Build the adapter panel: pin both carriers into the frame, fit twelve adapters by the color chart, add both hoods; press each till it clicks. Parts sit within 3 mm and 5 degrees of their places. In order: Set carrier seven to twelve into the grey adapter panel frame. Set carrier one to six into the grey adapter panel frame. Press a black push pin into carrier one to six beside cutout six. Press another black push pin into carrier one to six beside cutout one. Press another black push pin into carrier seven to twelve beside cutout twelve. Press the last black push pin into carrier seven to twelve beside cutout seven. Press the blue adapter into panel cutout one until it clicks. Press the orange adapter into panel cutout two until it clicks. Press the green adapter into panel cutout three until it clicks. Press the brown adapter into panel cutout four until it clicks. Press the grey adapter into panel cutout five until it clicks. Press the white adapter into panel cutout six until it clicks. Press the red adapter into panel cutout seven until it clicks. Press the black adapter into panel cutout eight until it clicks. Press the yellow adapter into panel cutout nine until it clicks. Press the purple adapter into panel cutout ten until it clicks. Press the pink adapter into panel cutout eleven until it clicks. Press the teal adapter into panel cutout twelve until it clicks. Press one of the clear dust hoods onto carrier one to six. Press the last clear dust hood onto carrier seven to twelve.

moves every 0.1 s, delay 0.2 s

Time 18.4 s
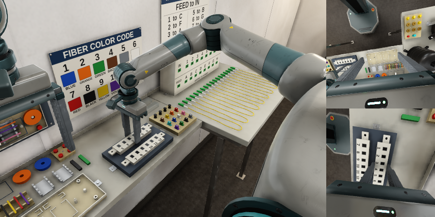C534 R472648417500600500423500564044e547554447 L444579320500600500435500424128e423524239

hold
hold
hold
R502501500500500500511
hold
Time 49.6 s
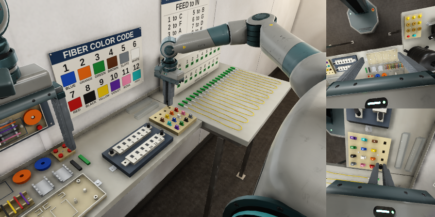C534 R506642470500600500423500563014e589555459 L444579320500600500435500424128e423524239

R471499435
R472500435
R472500435
R472499435
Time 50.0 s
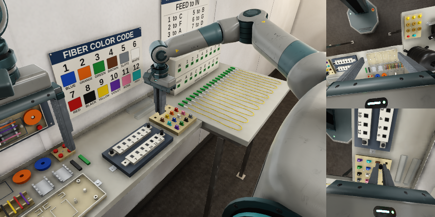C534 R495641446500600500423500563014e577551457 L444579320500600500435500424128e423524239

R471498435e453496486
R471499436e451495483
R471499436
R472499436
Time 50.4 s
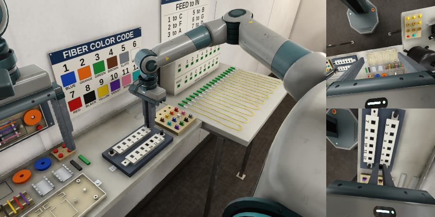C534 R487640426500600500423500563014e566551454 L444579320500600500435500424128e423524239

R472499435
R472499436
R473500438
R479503450e461501475
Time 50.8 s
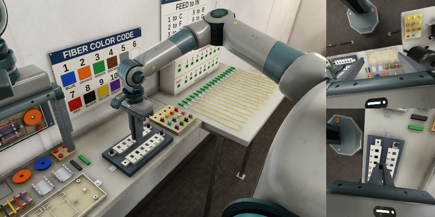C534 R475641402500600500423500563014e544550445 L444579320500600500435500424128e423524239

R486508464e471505481
R493507482
R498504493
hold
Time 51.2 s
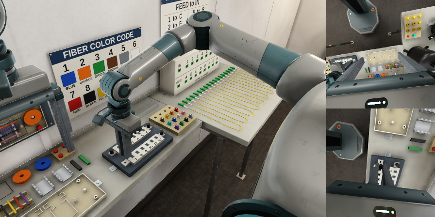C534 R469643387500600500423500563014e533550437 L444579320500600500435500424128e423524239

hold
hold
R501503500
R501507500
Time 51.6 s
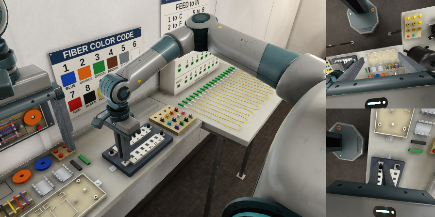C534 R469643387500600500423500563014e533551437 L444579320500600500435500424128e423524239

R502512501
R502515501
R502519501
R502521500
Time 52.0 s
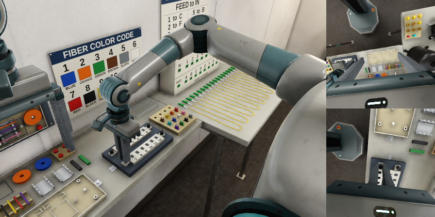C534 R469646387500600500423500563014e532553437 L444579320500600500435500424128e423524239

R501517500
R501517500
R501511500
R501503500
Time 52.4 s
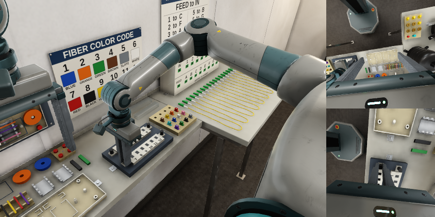C534 R469649387499600500423499563014e532555437 L445579320500600500435500424128e423524239

R501499500
R501497500
R501496500
hold
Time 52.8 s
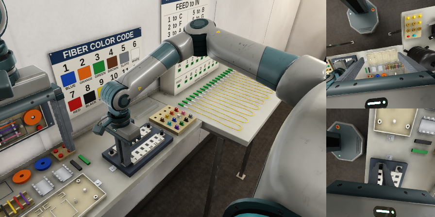C534 R469649387500600500423501563014e532555437 L444580320500600500435500424128e423524239

hold
hold
R502499500
hold
hold
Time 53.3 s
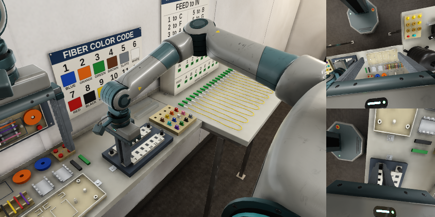C534 R469649387500600500423500563014e532555437 L444579320500600500435500424128e423524239

hold
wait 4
R501499500500500500513
hold
hold
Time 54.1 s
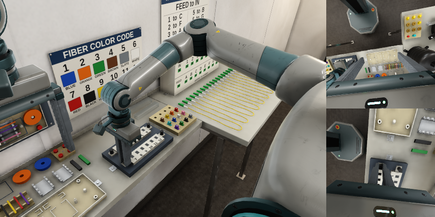C534 R469649387500600500423500563014e533555438 L444579320500600500435500424128e423524239

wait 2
R502493500
R502482500
R507476508
R516477520
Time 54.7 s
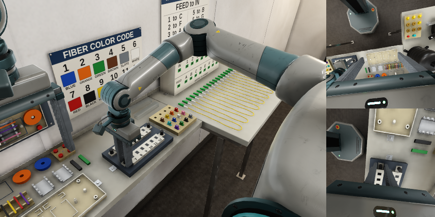C534 R469648387500600500423500563027e533554438 L444579320500600500435500424128e423524239

R527485535
R534491546
R538497551e550498528
R540499552e550499525
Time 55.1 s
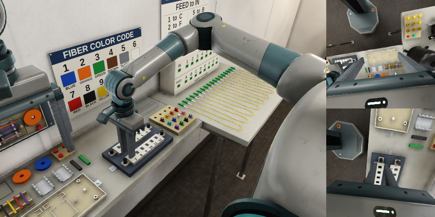C534 R473641393500600500423500563027e539550441 L444579320500600500435500424128e423524239

R540500552e552500523
R540499551e552500520
R539499552
R539499552
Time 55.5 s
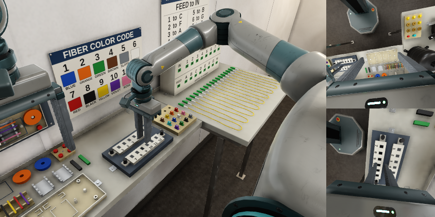C534 R485641410500600500423500563027e557550451 L444579320500600500435500424128e423524239

R539500552
R539500551
R539499551
R538499550e545503505
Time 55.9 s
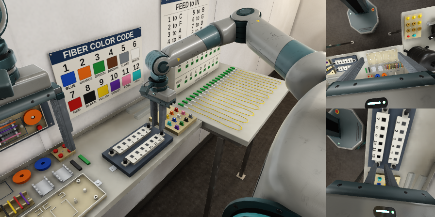C534 R500641431500600499423500563027e580551458 L444579320500600500435500424128e423524239

R532504542e535503503
R522512528
R511514513
R504510505
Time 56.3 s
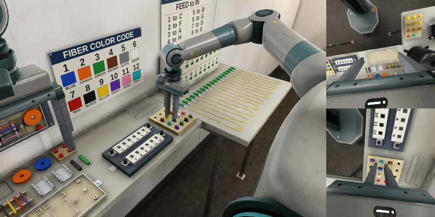C534 R512642447500600499423500563027e594552460 L444579320500600500435500424128e423524239

R501503501
hold
hold
hold
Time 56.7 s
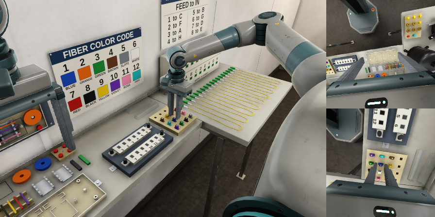C534 R513645450500600499423500563027e595554460 L444579320500600500435500424128e423524239

R500500499
R500505499
R500511499
R501513499
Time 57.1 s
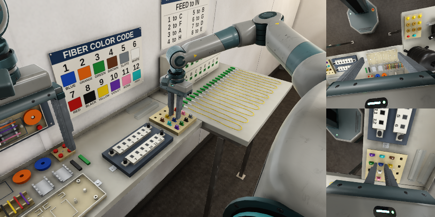C534 R513645450500600500423500563027e595554460 L444579320500600500435500424128e423524239

R501511499
R501506499
hold
hold
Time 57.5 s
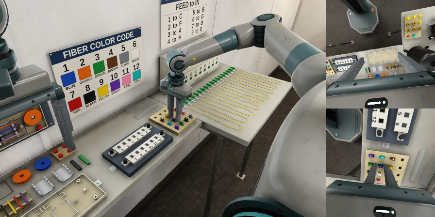C534 R513649449500600500423500563027e594556460 L444579320500600500435500424128e423524239

R501500499500500500473
hold
hold
hold
hold
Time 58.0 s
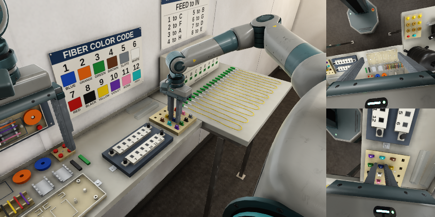C534 R513650449500600500423500563027e594556460 L444579320500600500435500424128e423524239

hold
hold
hold
R500497500
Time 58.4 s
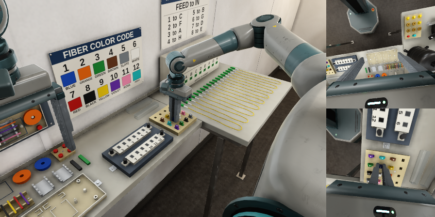C534 R513650449500600500423500563012e594556460 L444579320500600500435500424128e423524239

R500487500
R498476498
R489471489
R476474478
R462483467e455488495
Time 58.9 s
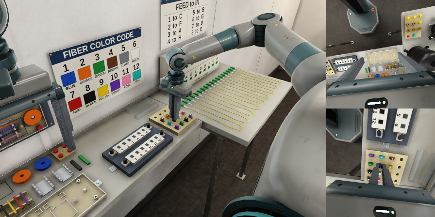C534 R512644449500600500423500563012e594554460 L444579320500600500435500424128e423524239

R454492461e443490492
R450497457e441494490
R449498456
R449499456
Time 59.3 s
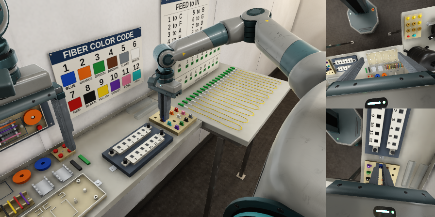C534 R500640439501600500423501563012e583551458 L444579320500600500435500424128e423524239

R450499456
R450499457
R450499457e442501475
R450499457
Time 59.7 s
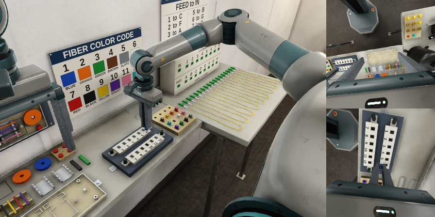C534 R480640422501600500423501563012e557551451 L444579320500600500435500424128e423524239

R452500459
R462504467
R474508477
R487507488
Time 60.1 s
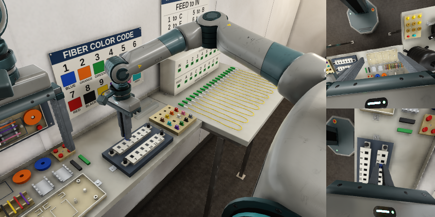C534 R464640408501600500423501563012e539551442 L444579320500600500435500424128e423524239

hold
hold
hold
hold
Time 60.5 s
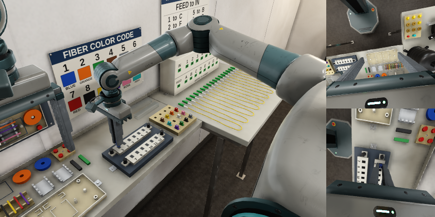C534 R460642405500600500423500563012e535553439 L444579320500600500435500424128e423524239

R501501500
R501504500
R502509500
R502512500
